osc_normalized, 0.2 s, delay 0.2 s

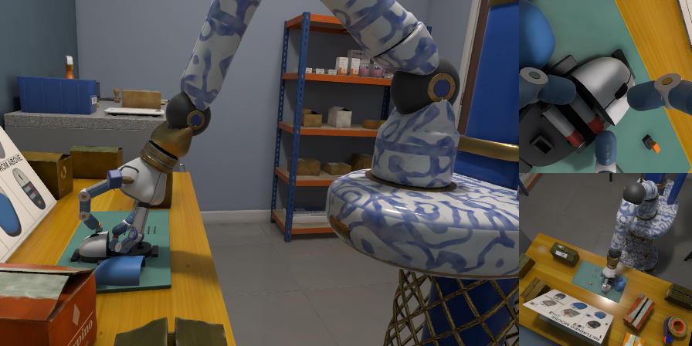R 592 -109 44, 54 -5 -84, 35 -90 27, 45, tips 0 -33 134, 23 13 131, -27 16 134. Base. Camera 565 529 312, -35 -91 -23, -94 35 6

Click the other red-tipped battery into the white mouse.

[0.001, 0.003, -0.011, 0.000, 0.000, 0.000, 0.58, 0.000, -0.011, 0.005, 0.000, 0.000, 0.000, -0.007, 0.011, 0.005, 0.000, 0.000, 0.000]
